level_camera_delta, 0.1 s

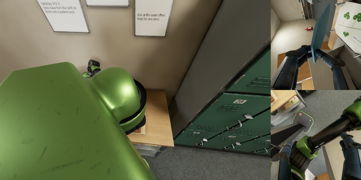R 286 200 -222, 1 100 0, 87 -1 -49, 126, tips 0 -75 146, 12 74 147, -12 74 147. L -542 533 616, -90 23 -36, 31 93 -18, 0, tips 0 6 144, 12 -10 146, -12 -11 147. Base. Head 66 46. Camera 1555, 0 72 69, 100 0 0

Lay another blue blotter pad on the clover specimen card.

R501500500 L495500500498501497500t500485492i500514493m500514494 B500500500
